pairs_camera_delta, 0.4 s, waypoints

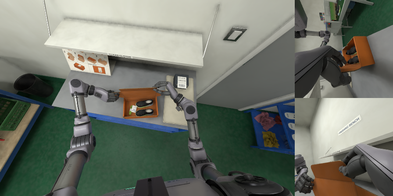R 47 -59 607, -93 -5 38, -6 -96 -27, 0, tips 18 42 123, 21 56 127, 5 51 124, -11 47 120, -28 49 110. L -237 -25 711, 58 -22 79, -65 -71 27, 40, tips 15 -19 124, 23 -74 125, 5 -74 125, -13 -74 122, -34 -76 109. Base. Head -8 69. Camera 830, 0 -36 -93

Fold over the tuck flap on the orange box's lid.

R: position x=+1 y=+25 z=+19 rotation rx=+27.1 ry=-1.5 rz=+0.6 thumb thumb_x=+0 thumb_y=+22 thumb_z=-11 index index_x=-2 index_y=-21 index_z=-9 middle middle_x=+0 middle_y=-5 middle_z=-2 ring ring_x=+0 ring_y=-2 ring_z=-1 little little_x=+0 little_y=+0 little_z=+0 | L: position x=+0 y=+0 z=+0 rotation rx=-0.1 ry=-0.1 rz=-0.1 thumb thumb_x=+0 thumb_y=+0 thumb_z=+0 index index_x=+0 index_y=+0 index_z=+0 middle middle_x=+0 middle_y=+1 middle_z=+0 ring ring_x=-1 ring_y=-1 ring_z=+0 little little_x=+0 little_y=+1 little_z=+1 | base forward=+0 left=+0 turn_left=+0.0
